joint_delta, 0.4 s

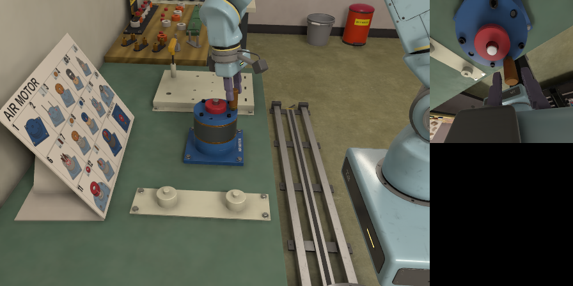R joints 32 30 10 112 -21 54 -6, 458 -178 146, -13 6 -99, -44 -90 0, 31. Torso joints 585. Base. Camera 463 624 574, 3 -81 -58, -100 -5 2

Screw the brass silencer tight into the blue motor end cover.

R560469573570461371327500 B500500500
